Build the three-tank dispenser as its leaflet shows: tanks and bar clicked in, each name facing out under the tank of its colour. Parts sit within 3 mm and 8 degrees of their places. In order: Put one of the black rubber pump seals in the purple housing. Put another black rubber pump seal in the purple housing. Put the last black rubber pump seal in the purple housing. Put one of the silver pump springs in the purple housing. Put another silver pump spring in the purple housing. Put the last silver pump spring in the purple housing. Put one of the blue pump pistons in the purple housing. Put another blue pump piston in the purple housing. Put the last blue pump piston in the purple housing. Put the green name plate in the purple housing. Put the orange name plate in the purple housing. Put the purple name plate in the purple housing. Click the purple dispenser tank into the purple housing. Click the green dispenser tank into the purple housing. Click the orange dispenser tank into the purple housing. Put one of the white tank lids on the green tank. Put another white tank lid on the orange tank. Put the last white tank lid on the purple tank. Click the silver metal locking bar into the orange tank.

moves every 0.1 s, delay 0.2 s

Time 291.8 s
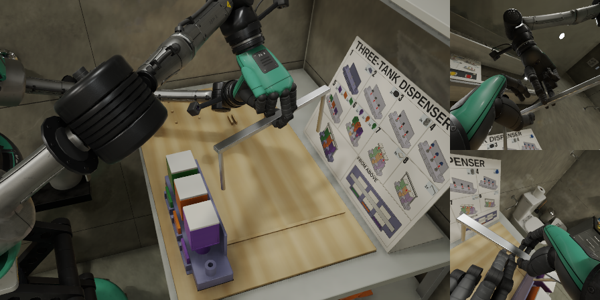C542 R523613399506600506559501420013t515533624i523561625m506561625r490542556l478542551e468566340 L525614412559500419495600496032t515477624i524430625m507430625r490460565l479461558e415641459

R497487498500497499500 L471499538
R493477497500494500500 L473500536
R486477494500488500500 L476499531
R480484491499483500500 L481499523
R477493489499480500500e496485465 L489499513
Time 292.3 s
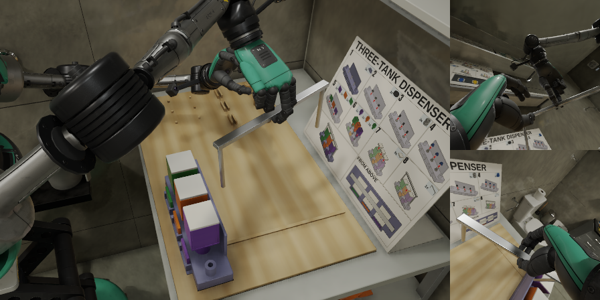C542 R522609399506600506562501422013t515533624i523561625m506561625r490542556l478542551e467564338 L511614431559500420494600496032t515477624i524430625m507430625r490460566l479461560e401643472

R477497489500480501500
R477499490500480501500
R477499490499480501500
R477499490499480501500
R477499490499479501500
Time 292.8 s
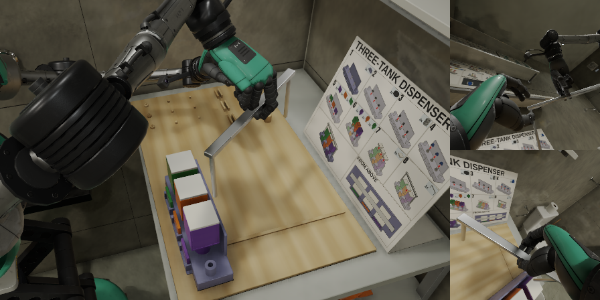C542 R511605394504600507584500446013t515533624i523561625m506561625r490542556l478542551e465558322 L505614437559500419495600496032t515477624i524430625m507430625r490460566l479461560e396642476

R477499490500479501500e496501468
R477499490500480501500e495502469
R477499490500480501500
R477499490499480500500
R477498490499480500500
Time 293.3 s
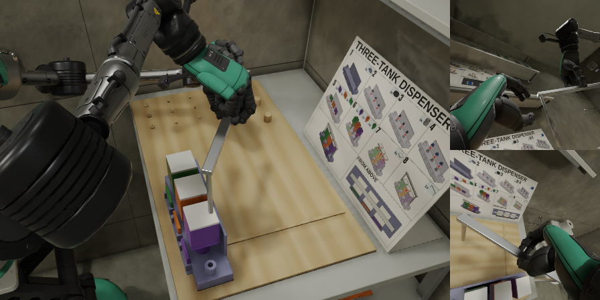C542 R500605389502600507598500478013t515533624i523561625m506561625r490542556l478542551e464559306 L506614437559500419495600496032t515477624i524430625m507430625r490460566l479461560e396642475

R476499490499480501500
R476501490500479501500
R478505490500480501500
R481514492500483501500e497513478
R486525494499488501500e499512484
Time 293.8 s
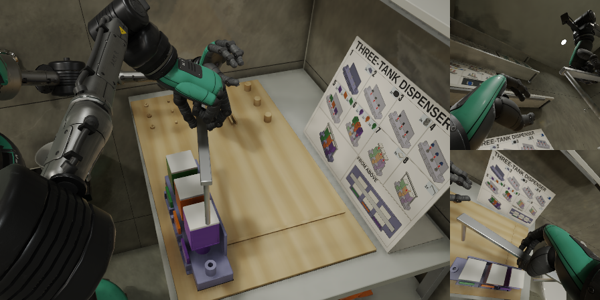C542 R488605384499600505599500514013t515533624i523561625m506561625r490542556l478542551e462563292 L506614437559500419495600496032t515477624i524430625m507430625r490460566l479461560e396642476

R492531497500493500500e502512491
R497534499e505511496
R499534499
R499533499
R499531500
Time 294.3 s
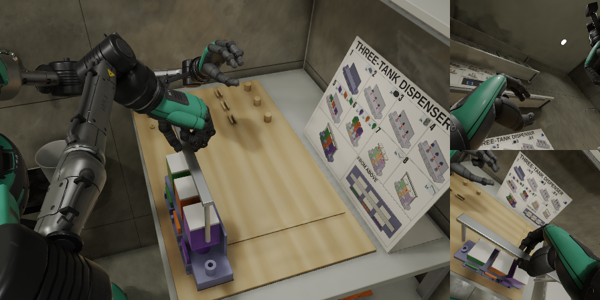C542 R482617381498600505595500532013t515533624i523561625m506561625r490542556l478542551e463570285 L506614437559500419495600496032t515477624i524430625m507430625r490460566l479461560e396642476

R500527500
R500517500
hold
hold
hold
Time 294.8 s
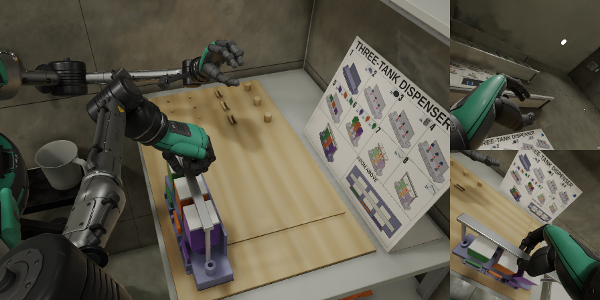C542 R482631381498600505595500532013t515533624i523561625m506561625r490542556l478542551e466574285 L506614437559500419495600496032t515477624i524430625m507430625r490460566l479461560e396642475

hold
R500502501498500500500
R501504501497500499500
R501506502497500499500
R501505502498500499500
